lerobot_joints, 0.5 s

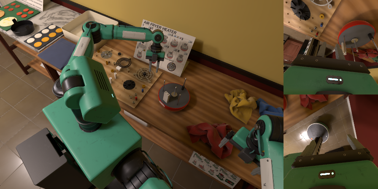R joints 14 116 17 122 -51 101 -144, 351 -408 1285, 0 0 -100, 0 -100 0, 110. L joints 96 44 -97 90 119 -90 82, 580 208 1052, -33 -26 -91, 61 -79 0, 32. Torso joints 674. Base. Camera -10 -323 1887, 40 43 -81, 74 -67 1
{"right_j1.pos": 13.7, "right_j2.pos": 115.7, "right_j3.pos": 16.9, "right_j4.pos": 121.6, "right_j5.pos": -51.4, "right_j6.pos": 100.8, "right_j7.pos": -143.8, "right_grip.pos": 100, "left_j1.pos": 95.7, "left_j2.pos": 43.8, "left_j3.pos": -97.1, "left_j4.pos": 89.6, "left_j5.pos": 118.7, "left_j6.pos": -89.6, "left_j7.pos": 82.5, "left_grip.pos": 29, "t1.pos": 674.3, "forward.pos": 0.0, "left.pos": 0.0, "turn_left.pos": 0.0}

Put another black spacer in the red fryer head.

{"right_j1.pos": 13.6, "right_j2.pos": 115.7, "right_j3.pos": 16.9, "right_j4.pos": 121.6, "right_j5.pos": -51.5, "right_j6.pos": 100.8, "right_j7.pos": -143.8, "right_grip.pos": 100, "left_j1.pos": 94.0, "left_j2.pos": 59.9, "left_j3.pos": -98.2, "left_j4.pos": 100.8, "left_j5.pos": 114.8, "left_j6.pos": -93.0, "left_j7.pos": 71.1, "left_grip.pos": 29, "t1.pos": 675.5, "forward.pos": 0.1, "left.pos": 0.2, "turn_left.pos": 0.0}
